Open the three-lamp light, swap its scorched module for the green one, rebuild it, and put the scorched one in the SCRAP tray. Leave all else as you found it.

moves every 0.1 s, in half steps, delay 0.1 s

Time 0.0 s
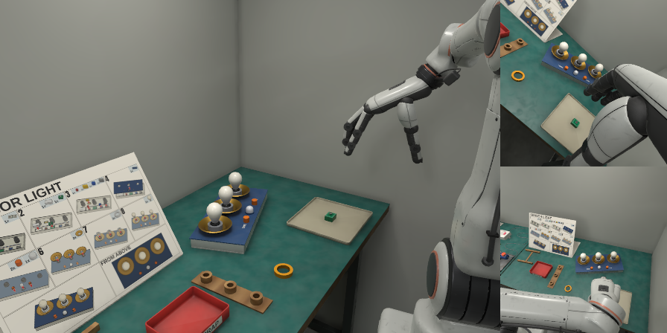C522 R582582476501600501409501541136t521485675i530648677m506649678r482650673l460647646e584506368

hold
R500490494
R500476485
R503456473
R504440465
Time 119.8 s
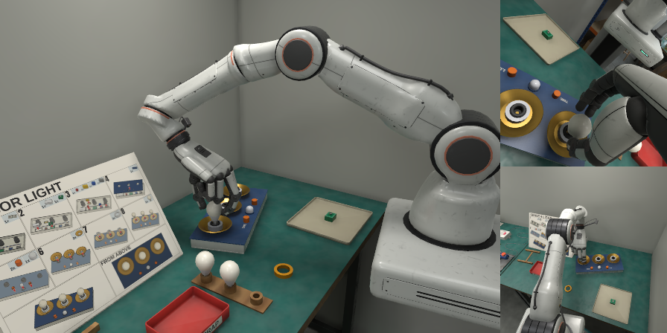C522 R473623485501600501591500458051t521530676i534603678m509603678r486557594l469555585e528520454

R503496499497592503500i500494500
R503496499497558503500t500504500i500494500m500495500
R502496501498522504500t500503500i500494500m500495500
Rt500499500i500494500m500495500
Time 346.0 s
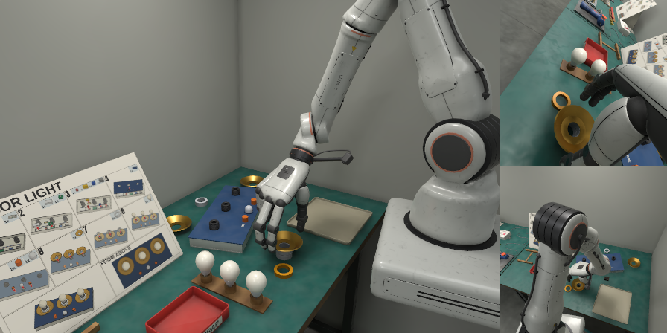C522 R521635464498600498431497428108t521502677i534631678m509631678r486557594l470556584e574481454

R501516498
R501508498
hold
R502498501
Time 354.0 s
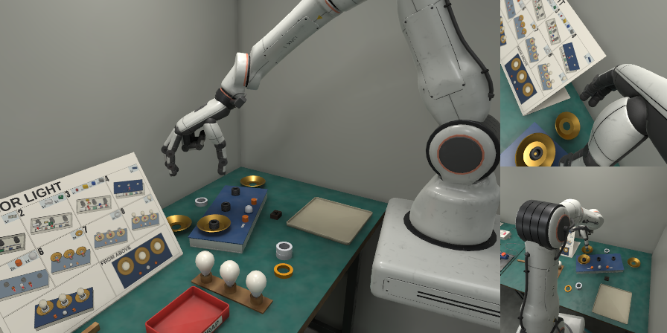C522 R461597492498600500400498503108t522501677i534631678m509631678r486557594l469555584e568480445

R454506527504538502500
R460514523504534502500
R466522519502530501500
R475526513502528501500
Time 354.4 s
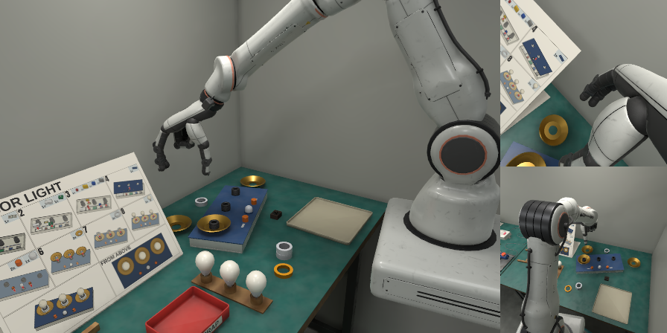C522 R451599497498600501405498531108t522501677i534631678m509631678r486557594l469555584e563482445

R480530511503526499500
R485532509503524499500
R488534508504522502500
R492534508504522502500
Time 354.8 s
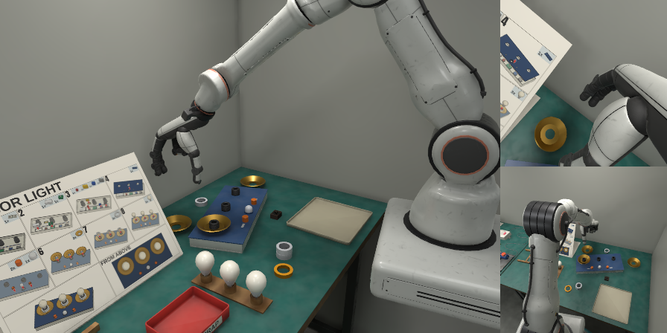C522 R446605500498600501413498550108t522501677i534631678m509631678r486557594l469555584e557486445

R495536507503522499500
R495538507503522499500
R498540506503524499500
R500548504503526499500
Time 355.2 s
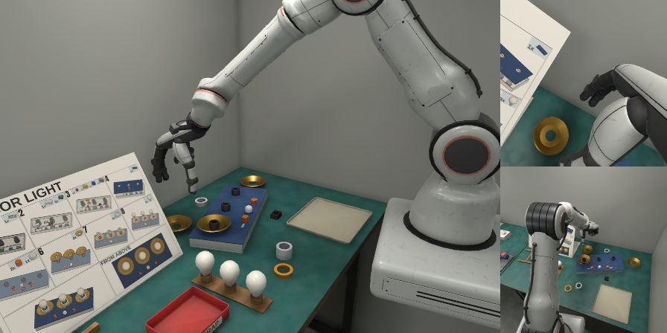C522 R444613501498600501423498564108t522501677i534631678m509631678r486557594l469555584e552489446

R500554504502528501500
R501560503502532501500
R501564503503532499500
R502560501503526499500
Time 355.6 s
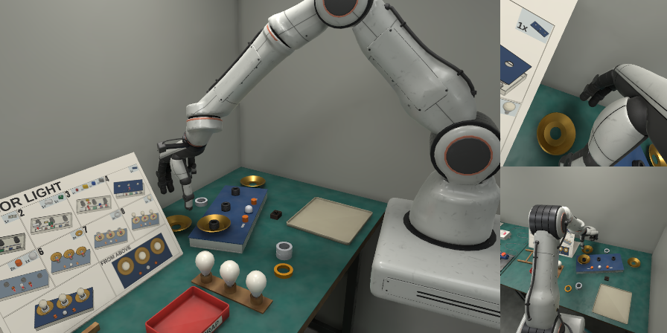C522 R444625501498600502439498579108t522501677i534631678m509631678r486557594l469555584e545494446

R502546501502518501500
R504524502502510501500
hold
hold
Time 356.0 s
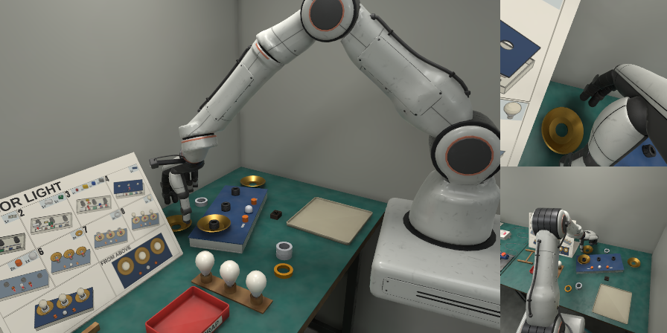C522 R444633501498600502449497586108t522501677i534631678m509631678r486557594l469555584e539500446

hold
R502500501
hold
R502500501
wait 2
R495510496
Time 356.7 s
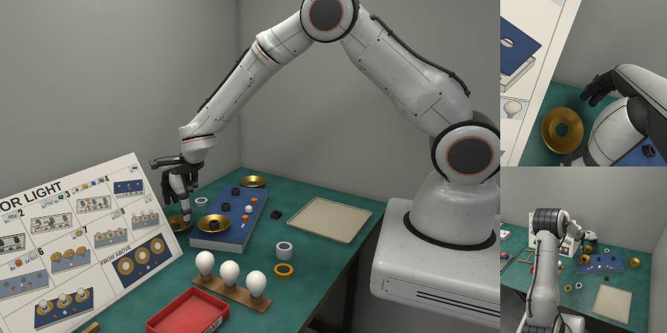C522 R444634501498600503449497586108t522501677i534631678m509631678r486557594l469555584e538501446

R486520492
R484528491
R490526494500500500500
R497528497
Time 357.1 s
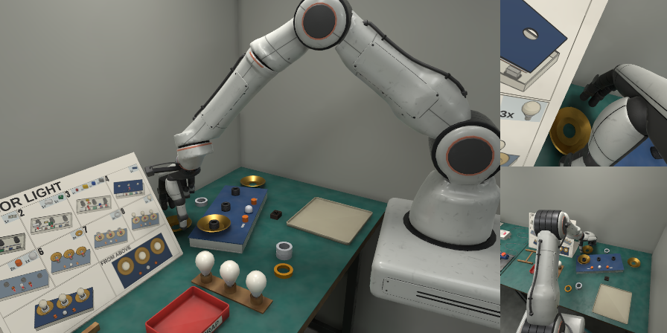C522 R441639500499600502449497586108t522501677i534631678m509631678r486557594l469555584e535504446

R500524500
R502520501
R502514501
R504508500
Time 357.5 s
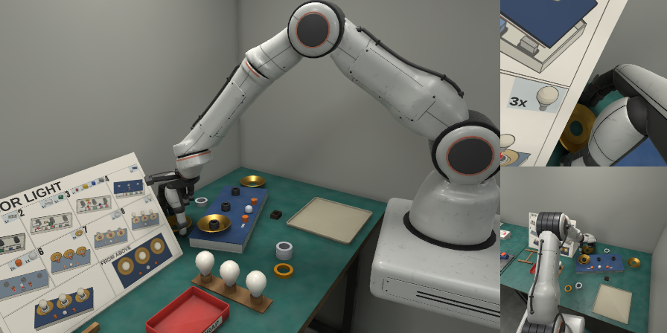C522 R441644499499600502449497586108t522501677i534631678m509631678r486557594l469555584e533507446

hold
R502498501
Rt499503500i500497500m500497500
Rt500509500i500491500m500492500
Rt500502500i500499500m500499500
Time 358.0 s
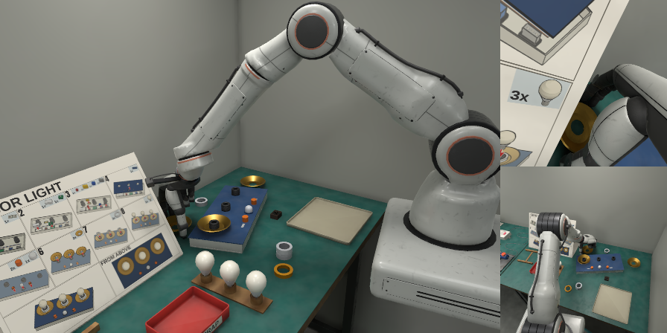C522 R441645499499600502449497586108t522501677i534630678m509630678r486557594l469555584e532508447

Rt500506500i500498500m500498499r500500498l501501499
Rt500507500i500497500m500497499r500500496l501501496
Rm500496500r500500496l501501496
Rt500506500i500496500m500497500r500500496l501501496
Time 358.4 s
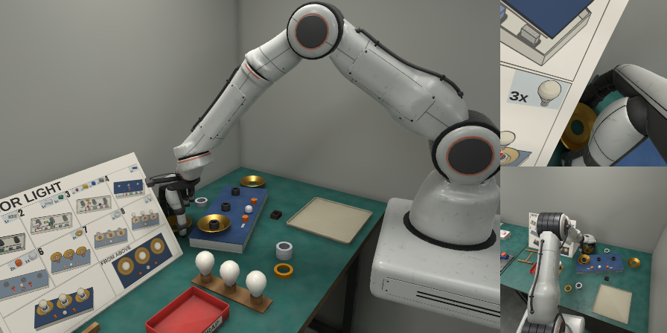C522 R441645499499600502449498586096t521508676i534625678m509625677r486557592l470556583e532508447

Rt500506500i500497500m500497500r500500496l501501497
Rt500506500i500497500m500497500r500501496l500501497
Rt500506500i500497500m500496500r500501496l500501497
Rt500507500l500501497
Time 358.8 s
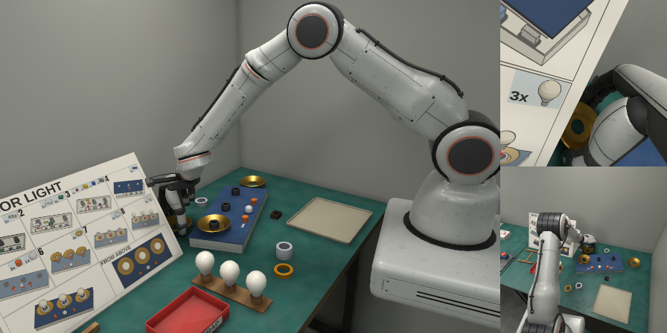C522 R441645499499600502449498586090t521511676i534621678m509622678r486557587l470557578e532508447

Ri500497500r499501498
Rr499502498
hold
hold
R502492501
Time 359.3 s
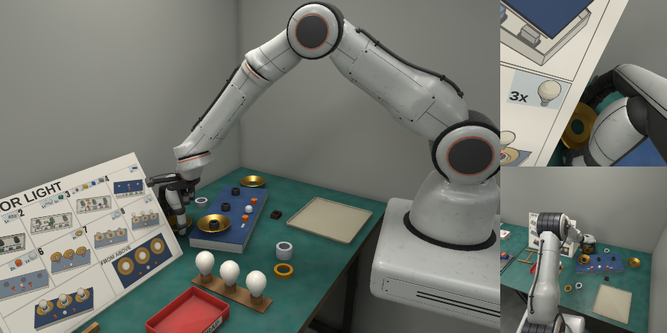C522 R441645499499600502449498586089t521511676i534621678m509622678r486559583l469558575e532508447

R502482501
R503474499
R504468500
R510450502500502500500
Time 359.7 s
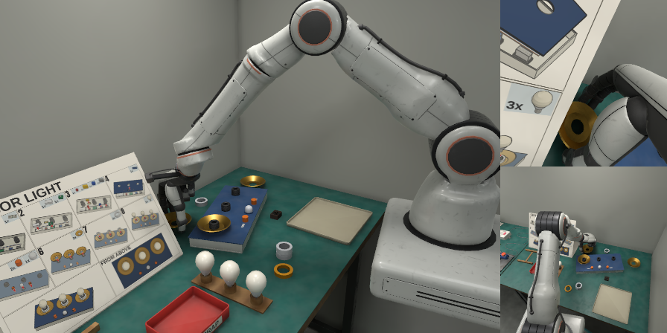C522 R441641499499600502449497586089t521511676i534621678m509622678r485559583l469558575e534506446

R521432507500504500500
R545432516500506500500
R569442526498508499500
R585462531498508499500
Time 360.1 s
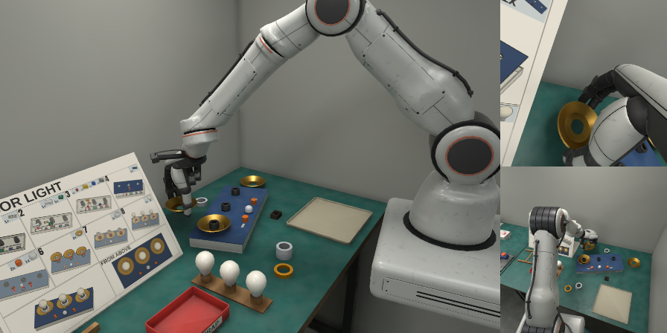C522 R448628502498600503452497588089t521511676i534621678m509622678r485559583l469558575e541498445

R594476535501510498500
R598490536501510498500
R596496535498510499500
R592500534499510497500
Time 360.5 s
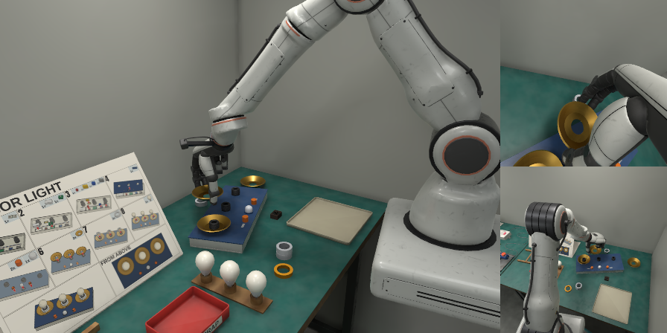C522 R471624510498600502459497591089t521511676i534621678m509622678r485559583l469558575e555487446

R582500532501508498500
R571500527501506498500
R561498521501504498500
R546498515501504498500
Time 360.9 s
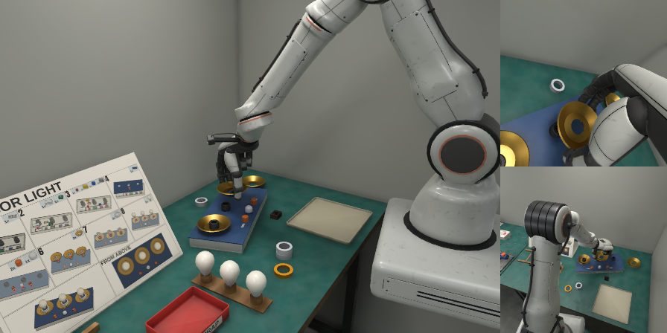C522 R485624516499600502463497593089t521511676i534621678m509622678r485559583l469558575e561484447

R532498511
R517500505
hold
hold
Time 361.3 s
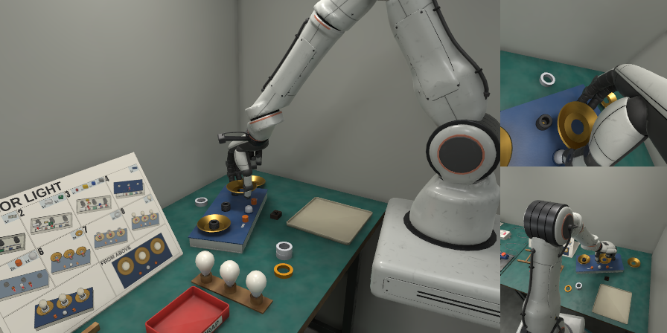C522 R491624518499600503464497593089t521511676i534621678m509622678r485559583l469558575e564483448

hold
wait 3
R501496498
hold
hold
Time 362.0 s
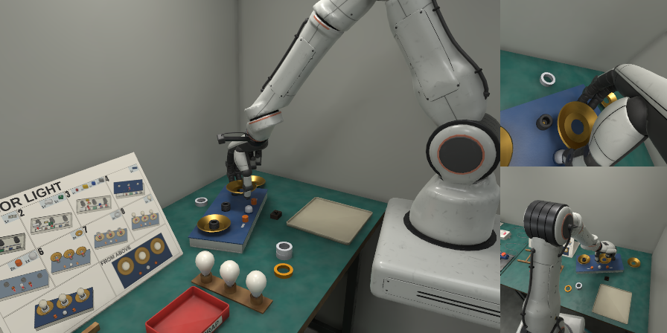C522 R490624518500600503464497593089t521511676i534621678m509622678r485559583l469558575e564483447

hold
R488502493
R472506484t501507500i499497500
R461512479501500498500
